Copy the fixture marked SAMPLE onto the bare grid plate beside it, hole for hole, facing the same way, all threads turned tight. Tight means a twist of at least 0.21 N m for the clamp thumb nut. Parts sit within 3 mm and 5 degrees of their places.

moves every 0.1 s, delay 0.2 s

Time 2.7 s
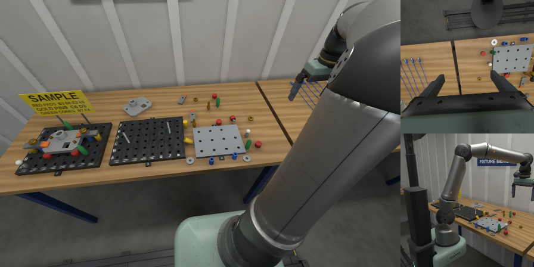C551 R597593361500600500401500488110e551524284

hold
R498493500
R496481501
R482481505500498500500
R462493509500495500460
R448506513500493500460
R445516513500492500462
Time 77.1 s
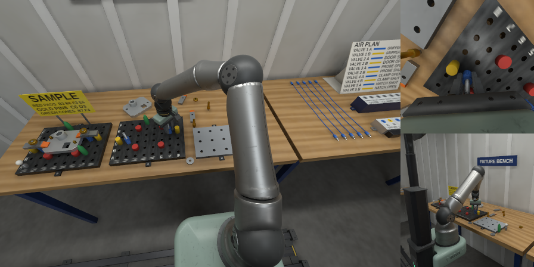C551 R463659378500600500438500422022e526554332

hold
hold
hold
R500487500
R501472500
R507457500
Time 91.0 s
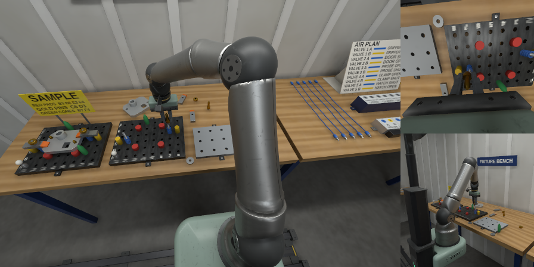C551 R460636370500600500401500488019e519540316

R496541498
R499527499
R501514500
R501506501
R500502500
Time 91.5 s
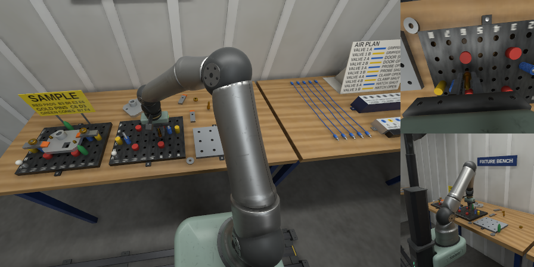C551 R454654367500600500401500488019e515546322

hold
hold
hold
R500503500
R500506500
R500508500
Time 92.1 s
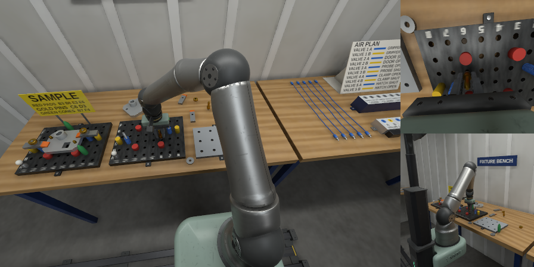C551 R454656367500600500401500488019e515547322

R500508500
R500508500
R500508500
R500505500
hold
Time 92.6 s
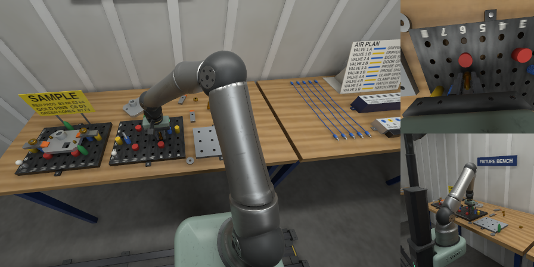C551 R454661367500600500401500488019e513549324

hold
R500502500500500500510
R500502500500500500508
hold
hold
R500492500
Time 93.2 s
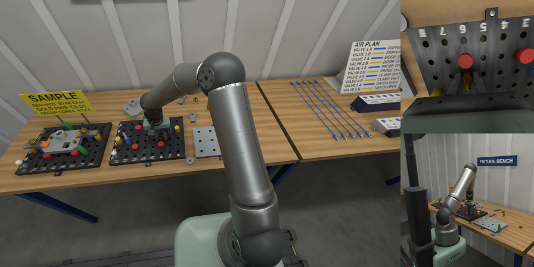C551 R454661367500600500401500488027e513549324

R500480500
R503465502
R508451507
R518451518e520485489
R530463530e523493499
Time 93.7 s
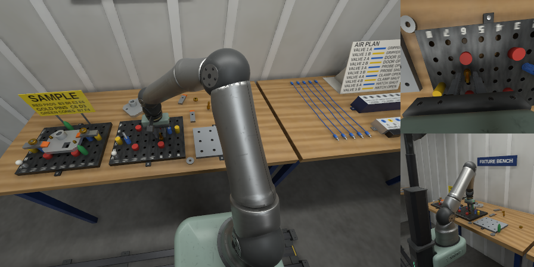C551 R455650368500600500401500488027e517543319

R540479540500500500511e522501506
R544491543e521507511
R545497544
R546498545
R546499544
